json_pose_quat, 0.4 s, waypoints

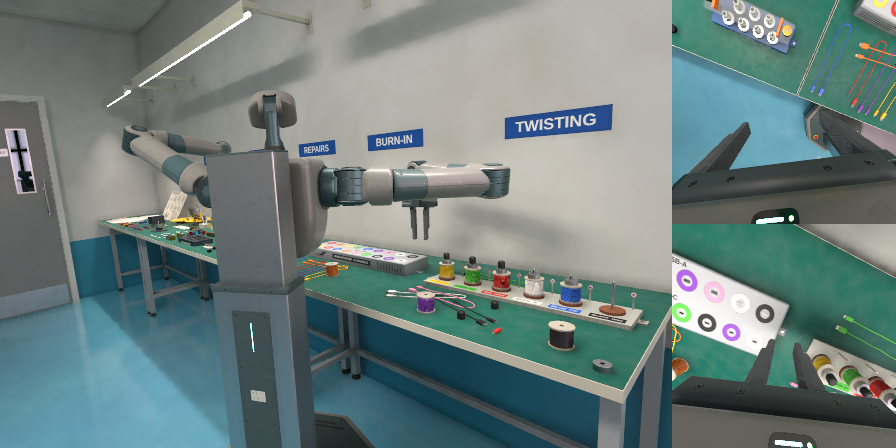R 453 -401 147, 0 0 -100, -26 -96 0, 34. L 431 447 283, 0 0 -100, 0 -100 0, 128. Base. Camera -1060 -557 456, 94 31 -16, 30 -95 -6
{"right": {"position": [0.453, -0.401, 0.147], "rotation": [0.001, -0.991, 0.133, -0.001], "gripper": 0.034}, "left": {"position": [0.431, 0.447, 0.283], "rotation": [0.000, 1.000, 0.001, -0.001], "gripper": 0.128}, "base": [0.000, 0.000, 0.000]}

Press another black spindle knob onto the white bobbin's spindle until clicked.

{"right": {"position": [0.452, -0.399, 0.148], "rotation": [0.000, -0.991, 0.134, -0.002]}, "left": {"position": [0.430, 0.449, 0.282]}, "base": [0.019, 0.074, 0.198]}
